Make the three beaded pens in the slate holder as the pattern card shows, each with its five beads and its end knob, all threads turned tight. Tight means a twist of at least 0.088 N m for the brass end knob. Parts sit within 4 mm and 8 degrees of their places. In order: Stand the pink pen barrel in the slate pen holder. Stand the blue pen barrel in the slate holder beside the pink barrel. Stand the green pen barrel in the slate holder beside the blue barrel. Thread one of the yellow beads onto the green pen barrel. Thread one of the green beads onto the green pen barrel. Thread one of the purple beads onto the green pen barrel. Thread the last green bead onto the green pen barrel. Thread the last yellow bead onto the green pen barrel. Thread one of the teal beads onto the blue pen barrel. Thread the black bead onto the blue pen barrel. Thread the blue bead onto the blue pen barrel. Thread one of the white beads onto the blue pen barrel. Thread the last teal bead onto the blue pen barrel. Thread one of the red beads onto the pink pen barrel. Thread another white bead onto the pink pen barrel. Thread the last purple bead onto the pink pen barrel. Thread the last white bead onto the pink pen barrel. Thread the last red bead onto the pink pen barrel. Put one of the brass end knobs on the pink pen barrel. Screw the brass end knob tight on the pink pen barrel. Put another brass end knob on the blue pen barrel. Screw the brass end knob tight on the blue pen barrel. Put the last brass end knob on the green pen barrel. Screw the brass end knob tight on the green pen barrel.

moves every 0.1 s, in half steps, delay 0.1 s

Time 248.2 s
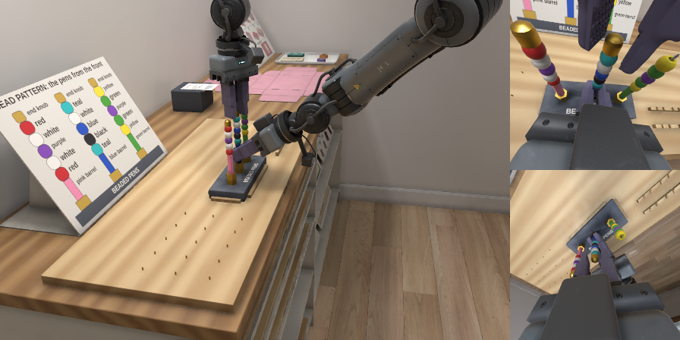C525 R483582496500600500572500570024e484463552 L480605497421553531536500593010e567520426

hold
hold
hold
hold
hold
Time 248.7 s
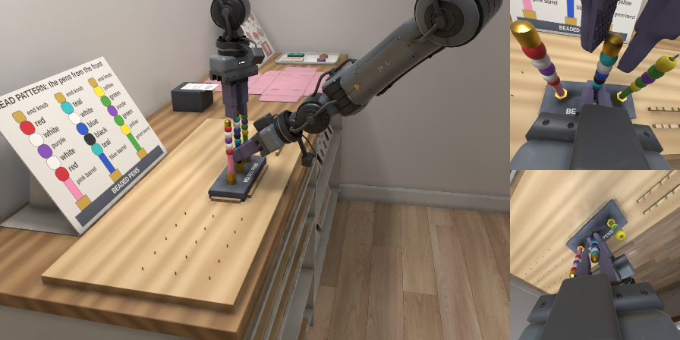C525 R483582496500600500572500569013e484463552 L480605497421553531536500593010e567520427

R500500500500502500500
R500500500500532500495
R500500500500574500500
R500500500500598500500
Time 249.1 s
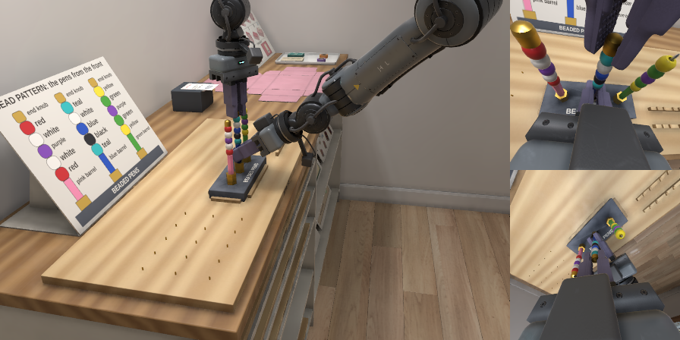C525 R483582496500600500584500555013e485465554 L480605497421553531536500593010e567520426

R500500500500604500500
R500500500500604500500
R500500500500602500500
R500500500500602500500
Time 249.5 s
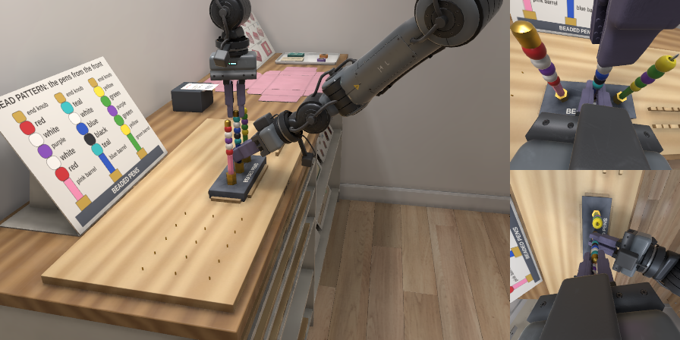C525 R483582496500600500598500478013e489474558 L480605497421553531536500593010e567520427

R502500500500604500500
R502500500498604500500
R500500500500602500500
R500500500500604500500
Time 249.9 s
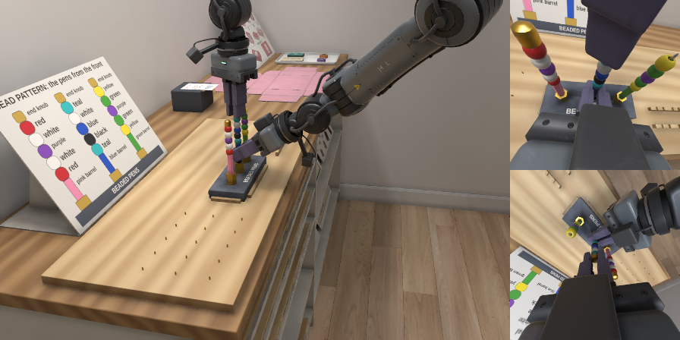C525 R483582496500600500552500415013e494481562 L480605497420552530536501593010e567520427

R500500500500604500500
R502500500500604500500
R500500500500604500500
R500500500500602500500e508512503
